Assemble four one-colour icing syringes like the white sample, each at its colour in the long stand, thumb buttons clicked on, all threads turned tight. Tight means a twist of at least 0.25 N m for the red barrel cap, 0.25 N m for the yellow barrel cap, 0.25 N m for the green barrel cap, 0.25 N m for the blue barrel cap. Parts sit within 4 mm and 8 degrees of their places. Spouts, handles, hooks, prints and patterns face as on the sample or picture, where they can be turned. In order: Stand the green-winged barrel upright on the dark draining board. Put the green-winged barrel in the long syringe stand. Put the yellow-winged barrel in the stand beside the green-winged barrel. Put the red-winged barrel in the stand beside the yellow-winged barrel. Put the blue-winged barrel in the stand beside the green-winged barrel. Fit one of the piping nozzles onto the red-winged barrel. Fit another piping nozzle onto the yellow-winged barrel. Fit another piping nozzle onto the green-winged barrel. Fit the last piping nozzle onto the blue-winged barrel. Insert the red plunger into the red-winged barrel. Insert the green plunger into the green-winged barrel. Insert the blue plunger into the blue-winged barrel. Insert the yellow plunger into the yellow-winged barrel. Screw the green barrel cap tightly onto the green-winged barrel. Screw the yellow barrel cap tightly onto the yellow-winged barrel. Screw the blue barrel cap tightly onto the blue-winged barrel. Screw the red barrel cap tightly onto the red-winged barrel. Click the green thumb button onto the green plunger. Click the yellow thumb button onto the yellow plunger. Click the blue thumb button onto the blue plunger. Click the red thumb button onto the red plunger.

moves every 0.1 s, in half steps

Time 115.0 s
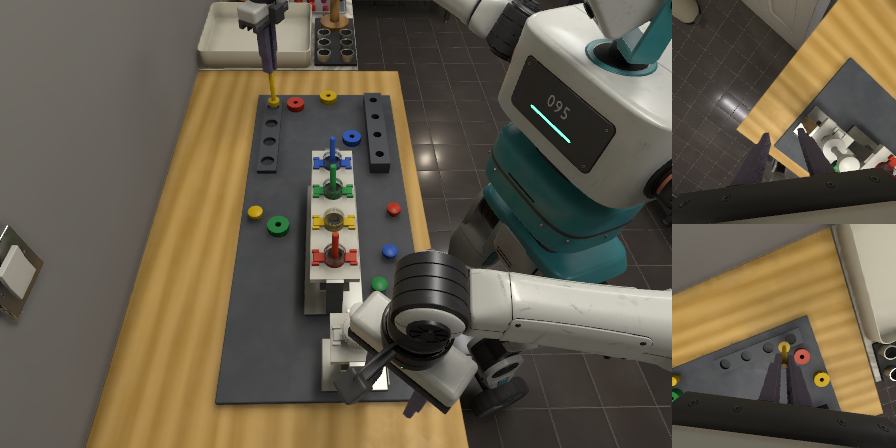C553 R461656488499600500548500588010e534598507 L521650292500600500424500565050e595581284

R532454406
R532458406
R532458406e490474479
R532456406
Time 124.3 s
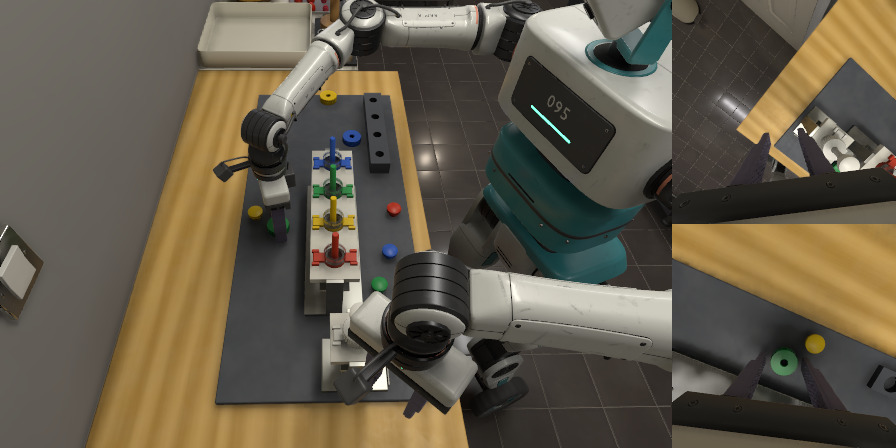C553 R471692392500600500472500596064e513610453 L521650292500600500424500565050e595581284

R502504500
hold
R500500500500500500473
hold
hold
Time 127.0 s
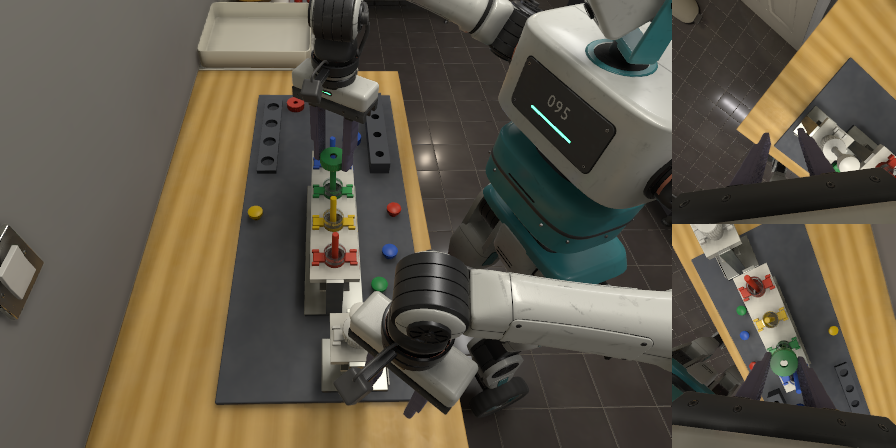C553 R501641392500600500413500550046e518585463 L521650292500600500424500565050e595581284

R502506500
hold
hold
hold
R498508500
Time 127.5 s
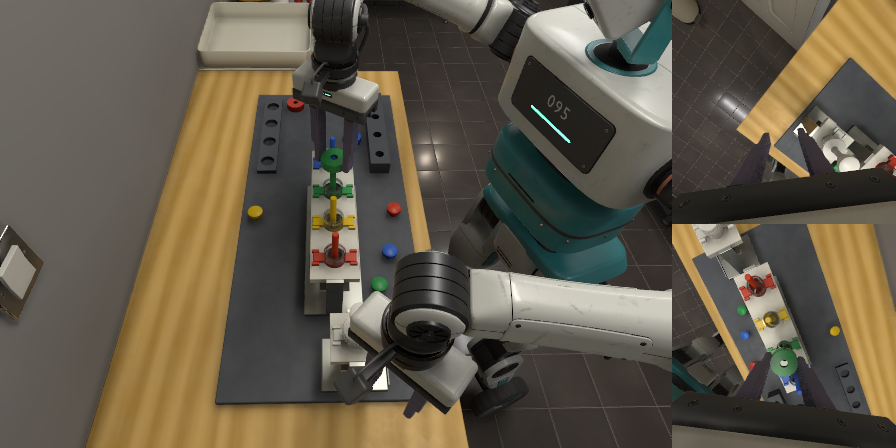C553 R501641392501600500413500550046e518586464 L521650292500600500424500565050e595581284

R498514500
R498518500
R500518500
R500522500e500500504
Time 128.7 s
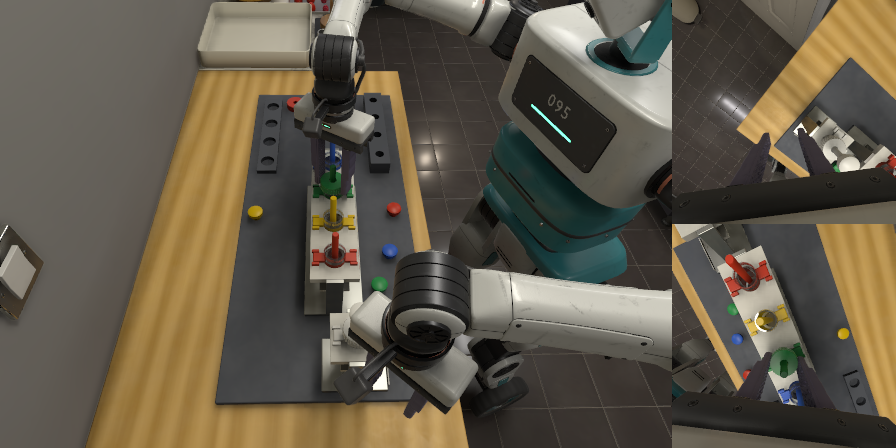C553 R500656392500600500413500550046e516592465 L521650292500600500424500565050e595581284

hold
hold
R500506500500516500500
R500506500500536500500
R500506500500568500500
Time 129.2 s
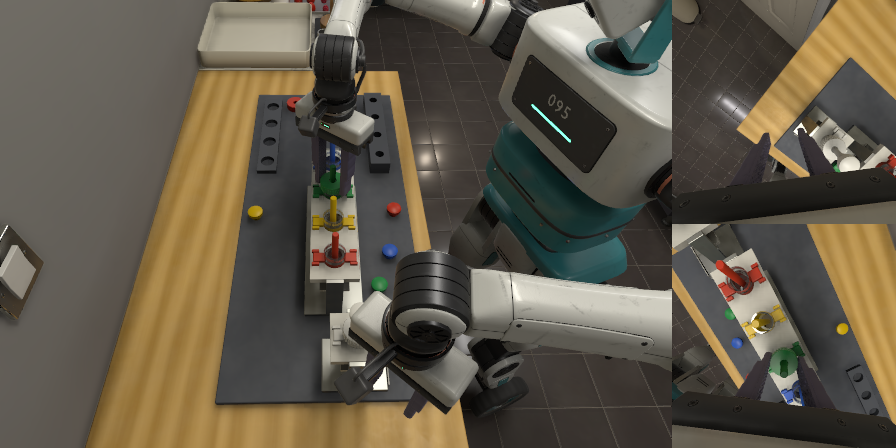C553 R500656392500600500421500561046e516591465 L521650292500600500424500565050e595581284

R500506500500596500500e504486500
R500506500500608500500
R500506500500610500500
R500506500500610500500
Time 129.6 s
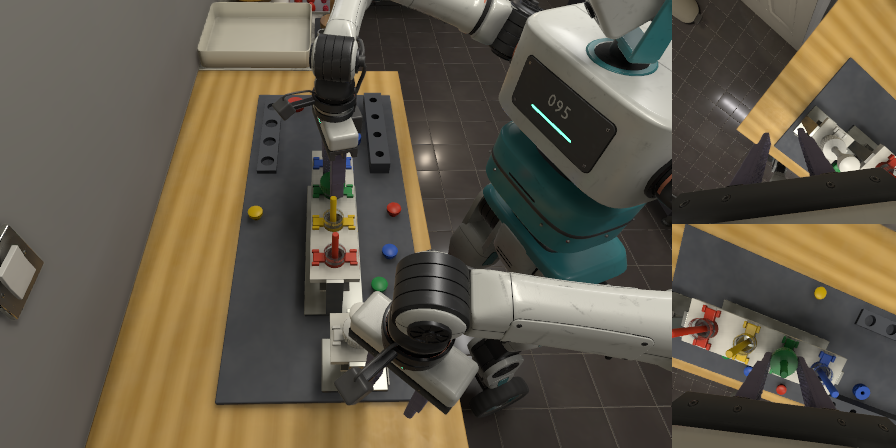C553 R500656392500600500484500599046e517589465 L521650292500600500424500565050e595581284

R500506500500612500500e506484497
R500506500500612500500
R500506500500610500500
R500504500500610500500
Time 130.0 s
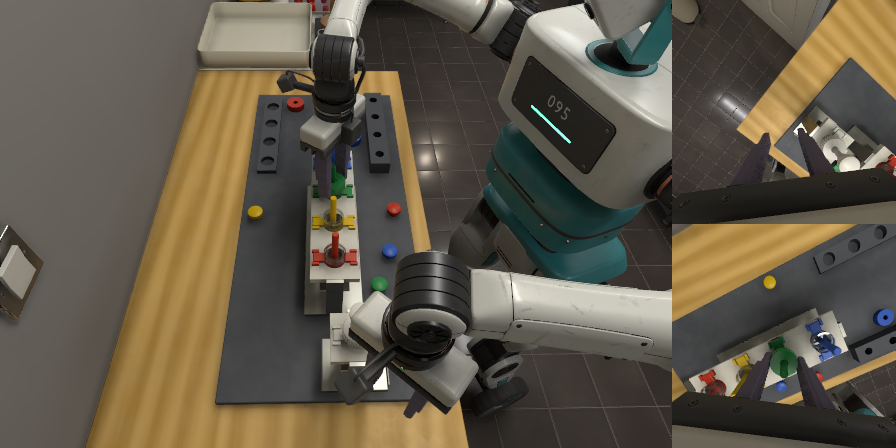C553 R500656391500600500562500578046e518586465 L521650292500600500424500565050e595581284

R500504502502612500500e508478495
R500504502502612500500
R500504500500612500500
R500504500500610500500
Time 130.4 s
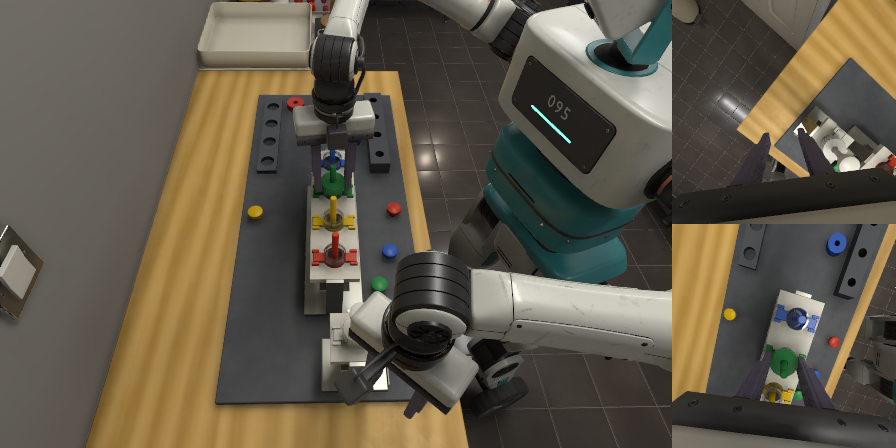C553 R500657391500600500600500506046e519582464 L521650292500600500424500565050e595581284

R500504500502610500500e509478493
R500504502502610500500
R502504502502610500500
R502504502500610500500
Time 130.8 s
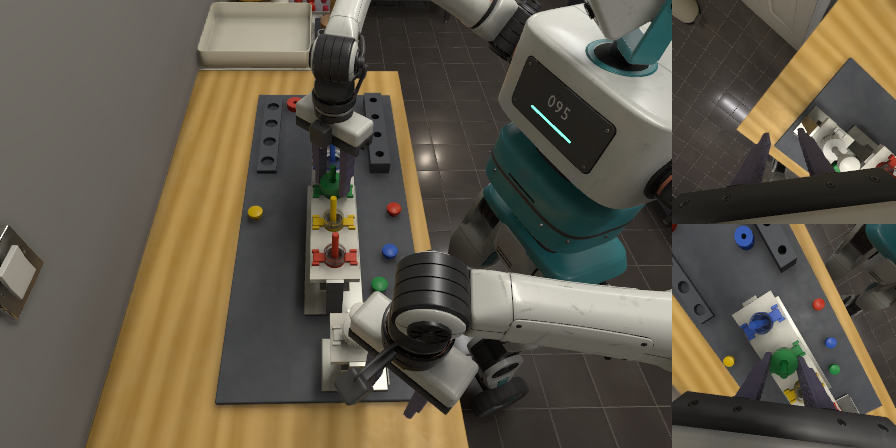C553 R500657391500600500572500431046e521578463 L521650292500600500424500565050e595581284

R502504500500612500500e511476491
R502504500502610500500
R500502500502610500500
R500502500500610500500
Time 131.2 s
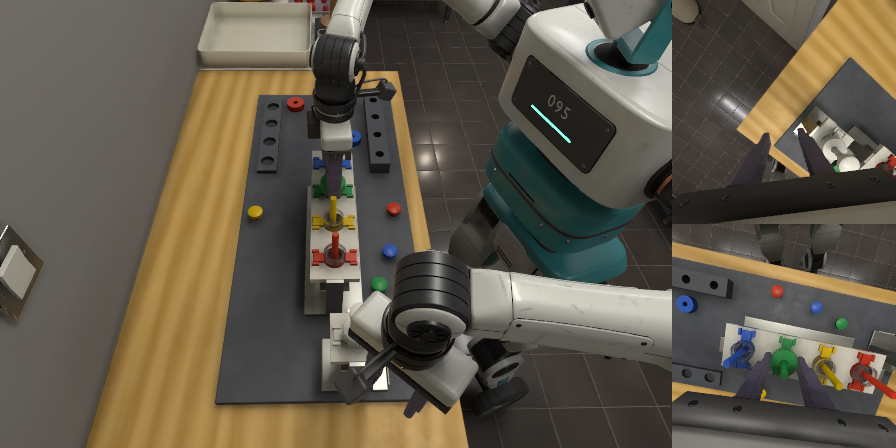C553 R500657392500600500498500400046e523573461 L521650292500600500424500565050e595581284

R500502500500610500500
R500502500500610500500e507488491
R500502500500610500500
R500502500500610500500e500500498
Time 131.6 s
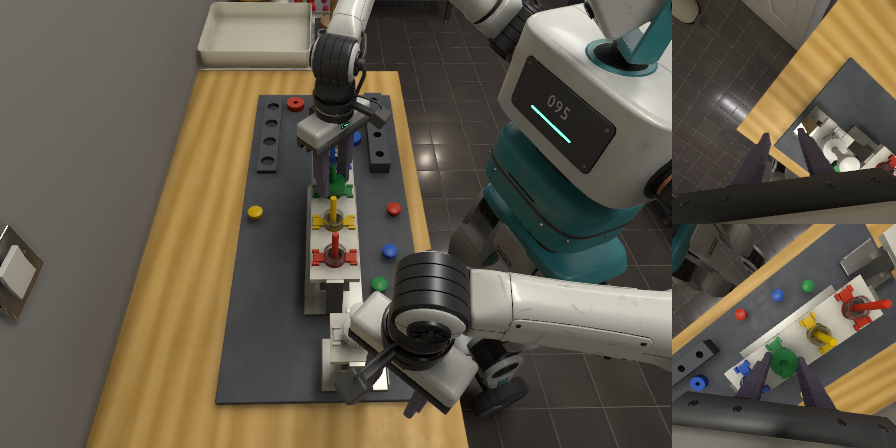C553 R500657392500600500424500435046e526569460 L521650292500600500424500565050e595581284

R500502500500610500500
R500502500500610500500
R500502500500604500500
R502502500500570500500e518474480
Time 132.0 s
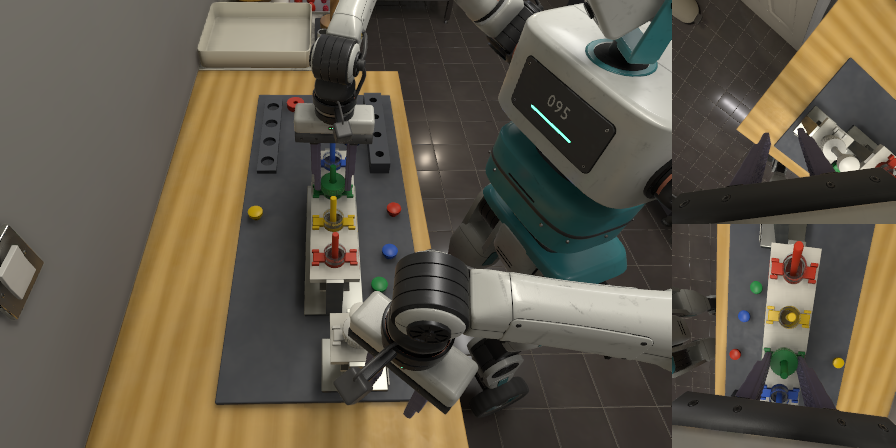C553 R500657392500600500401500510046e527567458 L521650292500600500424500565050e595581284

R500502500500532500500e520472478
R500500500500512500500
hold
hold
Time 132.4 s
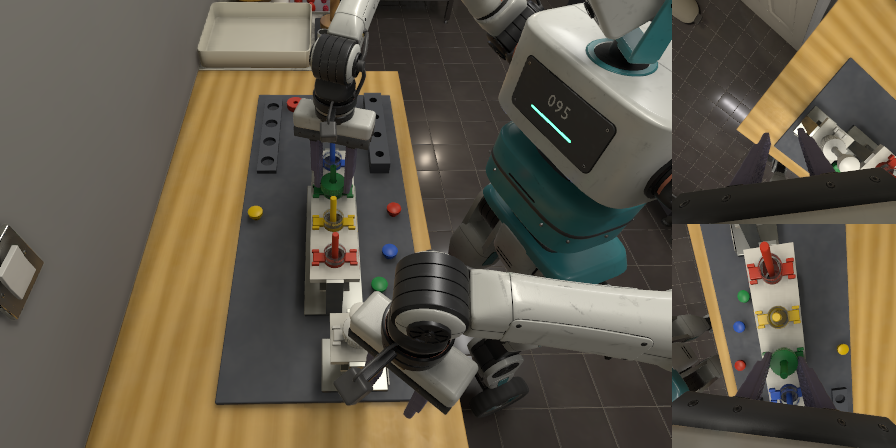C553 R501657392500600500403500525046e530563455 L521650292500600500424500565050e595581284

hold
R500500500500500500511
hold
hold
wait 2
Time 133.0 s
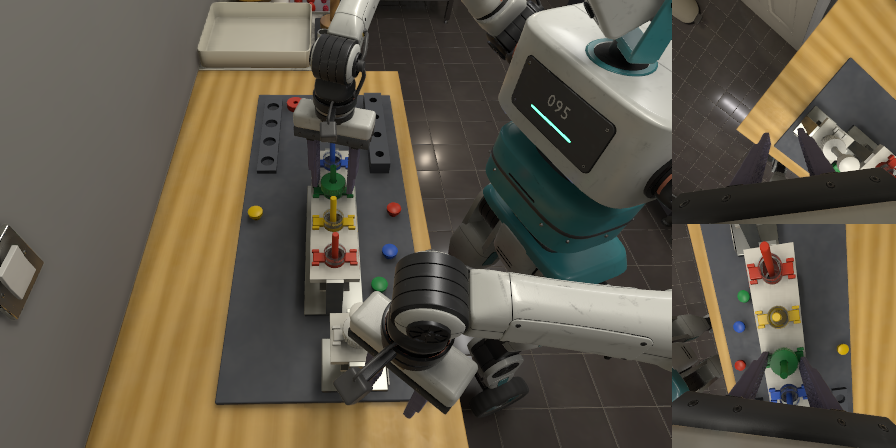C553 R501657392500600500403500525057e530563455 L521650292500600500424500565050e595581284

hold
R500500500500484500500
R500500500500458500500
R500502500500430500500
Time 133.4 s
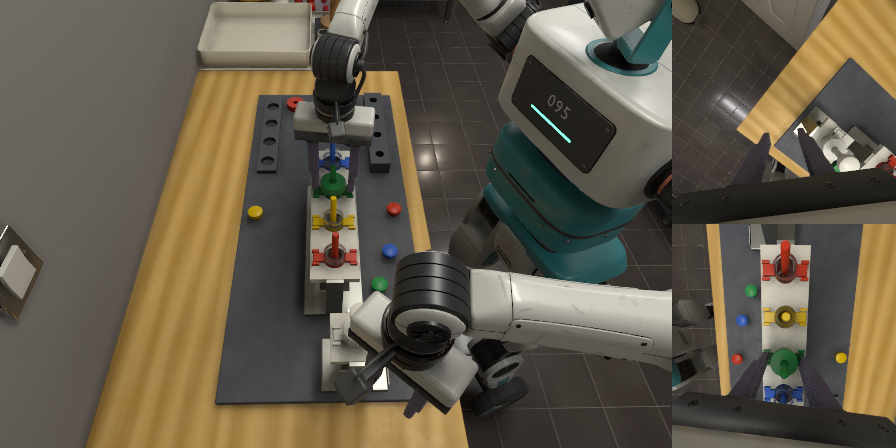C553 R501657392500600500400500504057e529564456 L521650292500600500424500565050e595581284

R498502500500408500500
R500500500500396498500e476536519
R500500500500392500500
R500500500500392500500
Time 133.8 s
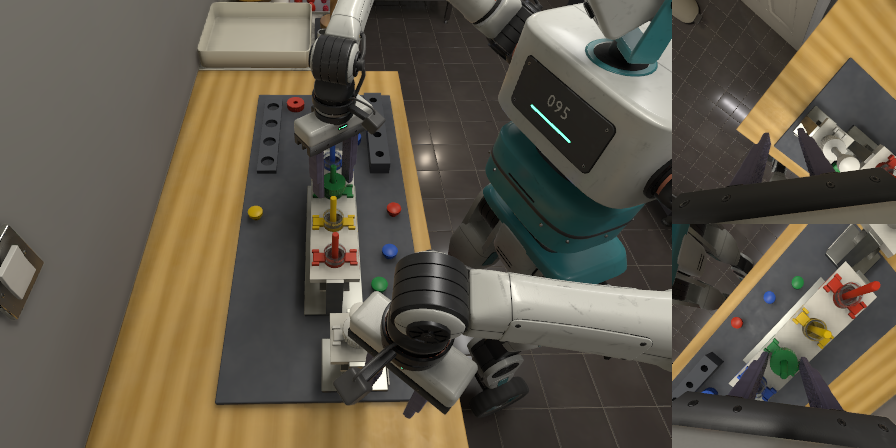C553 R501657392500600500427500432057e525570460 L521650292500600500424500565050e595581284

R500500500500392500500
R498500500500390500500
R500500500500390500500
R500500500500392500500
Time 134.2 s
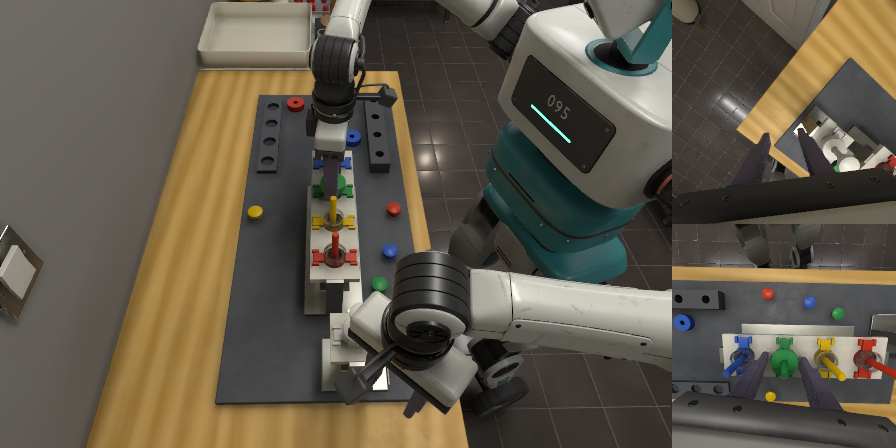C553 R500657392500600500500500400057e522576462 L521650292500600500424500565050e595581284

R500500500500392500500
R500500500500390498500
R500500500500390498500
R500502500500392500500e494516505
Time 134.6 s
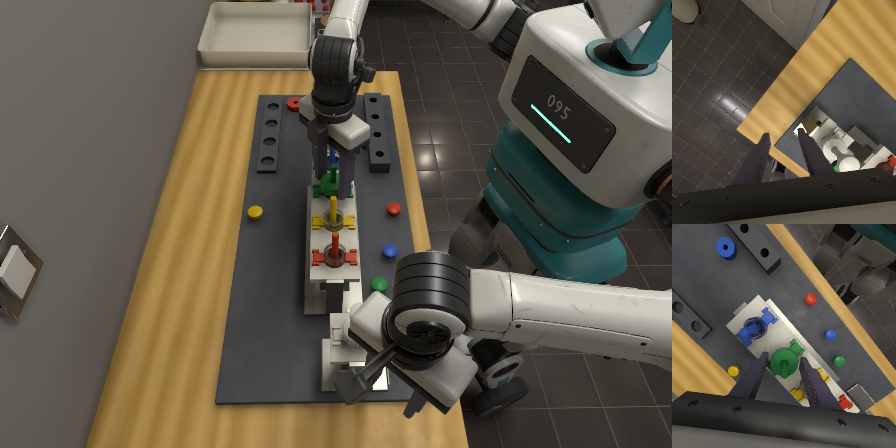C553 R500657392500600501574500433057e519582464 L521650292500600500424500565050e595581284

R502502500500392500500
R500500500500392500500
R500500500500390498500
R500500500500390498500e496510502
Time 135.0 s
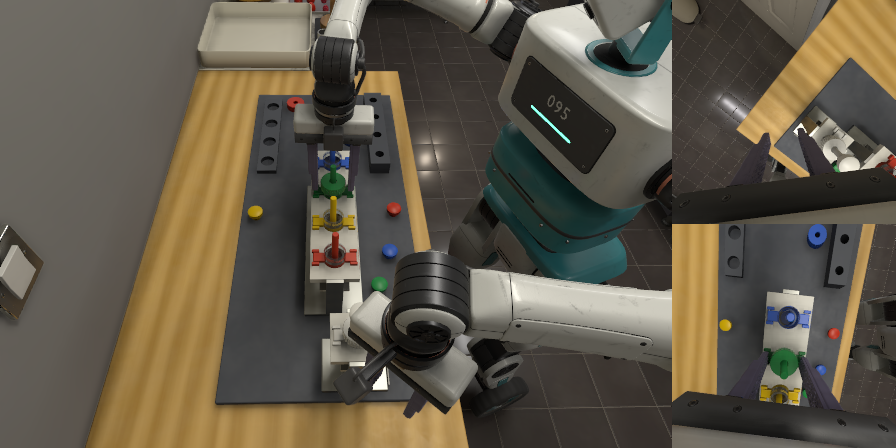C553 R501657392500600501600499509057e518585464 L521650292500600500424500565050e595581284

R500500500500392500500
R500500500500392500500
R500500500500390498500
R500500500500390498500
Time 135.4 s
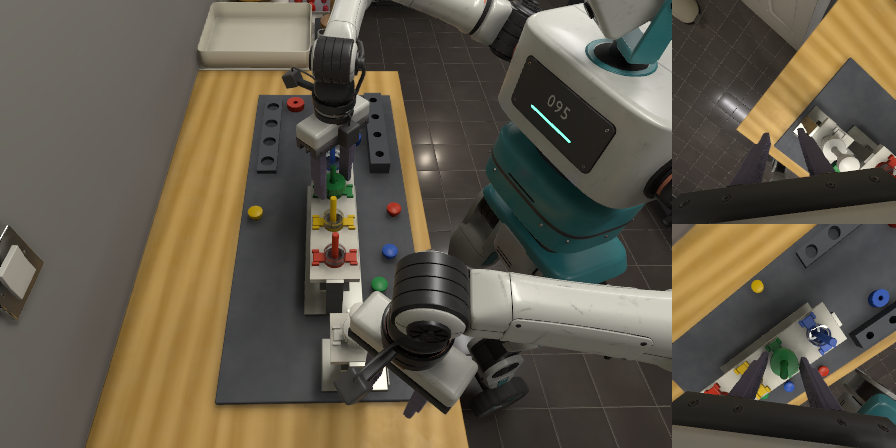C553 R500657392501600501561499579057e517588465 L521650292500600500424500565050e595581284

R500500500500392500500e498508502
R500502500500392500500
R500500500500390500500
R500500500500390500500
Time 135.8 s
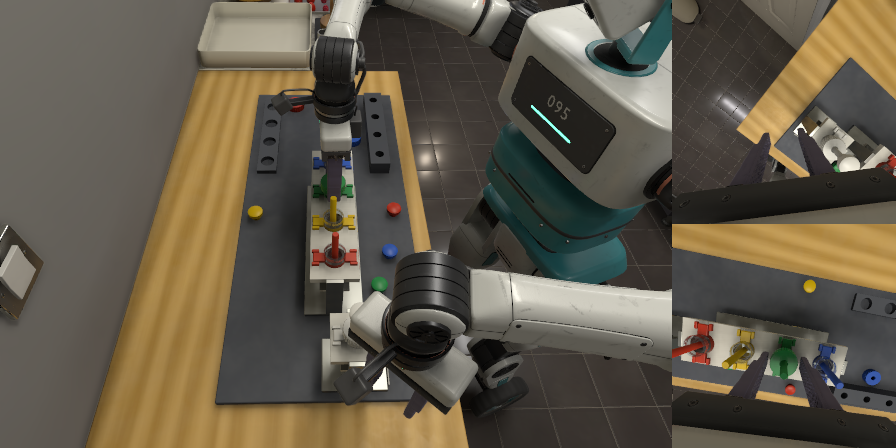C553 R500657392500600500483500599057e516591465 L521650292500600500424500565050e595581284

R500500500500392500500
R500500500500392498500e498508500
R500500500500390498500
R500500500500400500500
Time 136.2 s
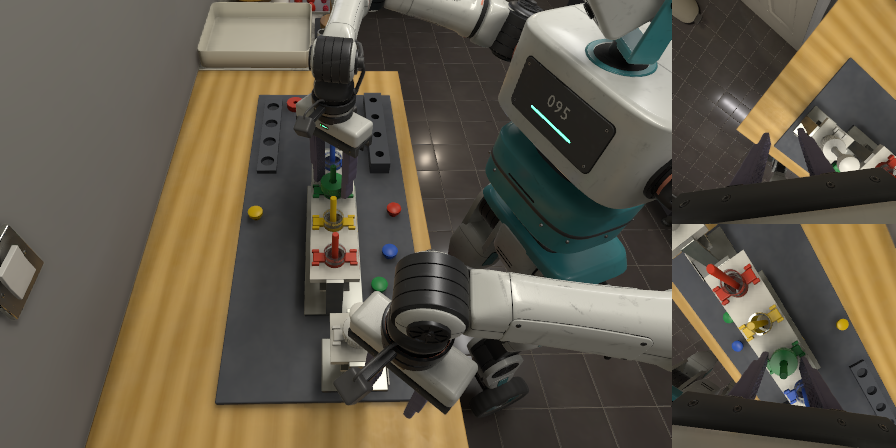C553 R500657392501600500417500555057e515594465 L521650292500600500424500565050e595581284

R500500500500418500500
R500500500500446500500e494528499
R500500500500476500500
hold
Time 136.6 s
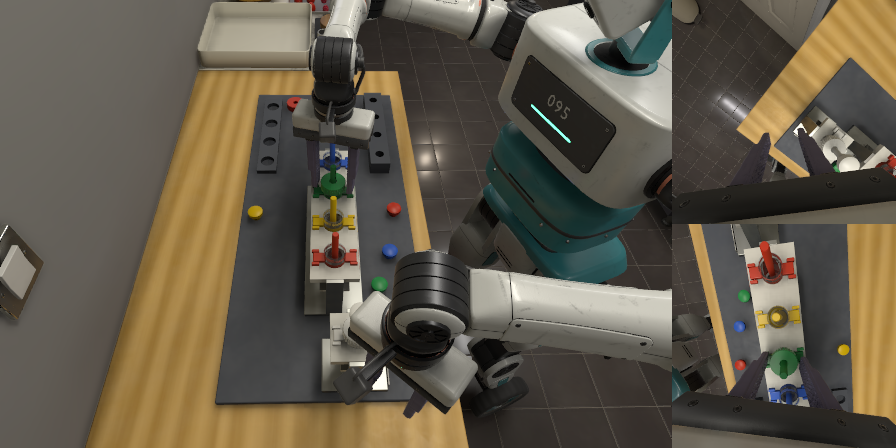C553 R500657392501600500403501525057e514598465 L521650292500600500424500565050e595581284

R500500500
R500500500500502500480
hold
R500500500500500500500
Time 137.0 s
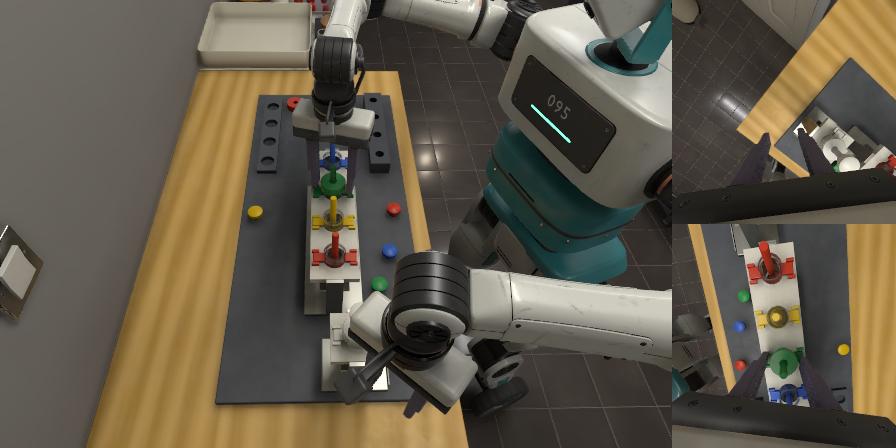C553 R500657392501600500403500525057e514598465 L521650292500600500424500565050e595581284

hold
hold
hold
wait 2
R500504500500516500500
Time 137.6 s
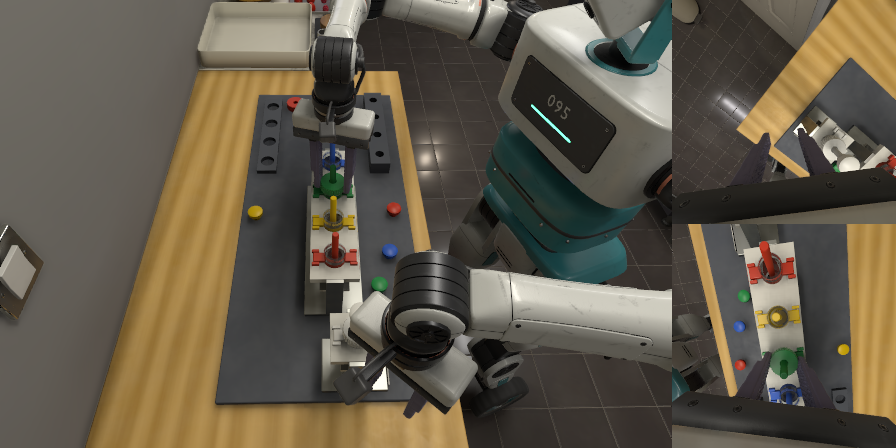C553 R500657392500600500403500525046e514598465 L521650292500600500424500565050e595581284

R500506500500538500500
R500506500500568500500
R500506500500594500500
R500506500500608502500
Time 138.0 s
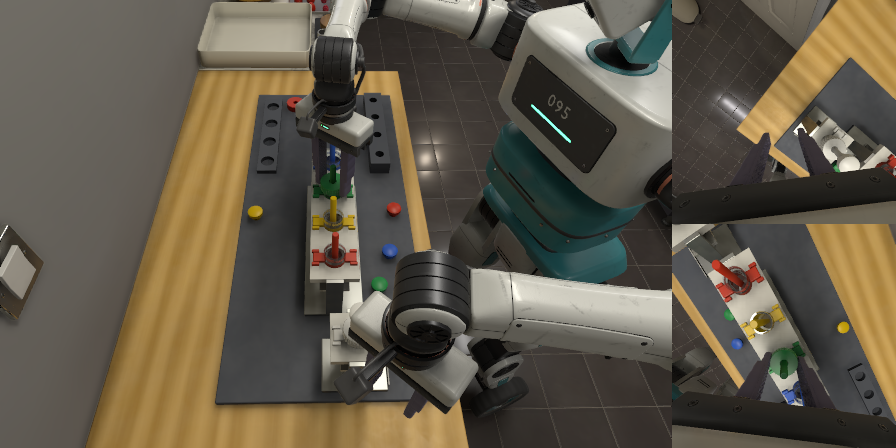C553 R501657392501600500425500567046e514598465 L521650292500600500424500565050e595581284

R500506500500612502500
R500506500500612500500
R500506500500610500500e502490500
R500506500502610500500
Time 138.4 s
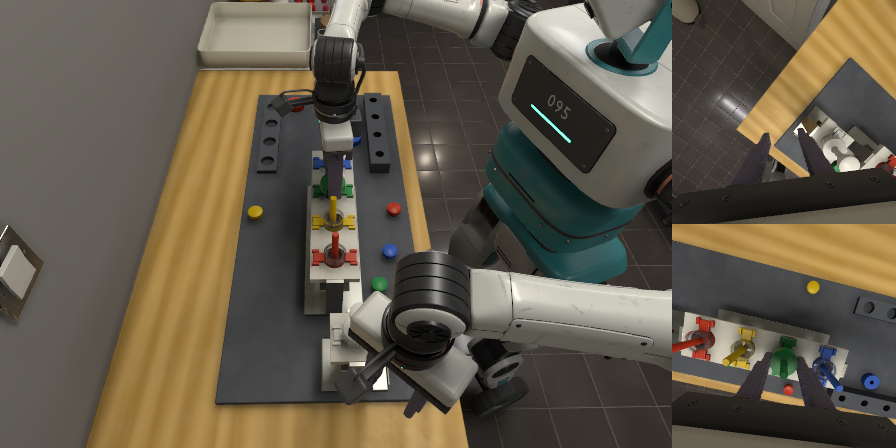C553 R501657392500600500499500600046e515596465 L521650292500600500424500565050e595581284

R500506500502606500500
R500506500500582500500
R500506500500554500500
R500506502500540500500
